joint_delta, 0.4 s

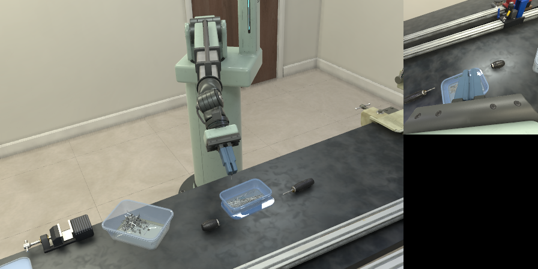R joints -19 89 96 96 21 -36 155, 853 330 121, 69 46 -56, 55 -83 -1, 4. Camera 1733 593 792, -80 -31 -52, -32 94 -7

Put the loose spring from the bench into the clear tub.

R555509529529462461535502
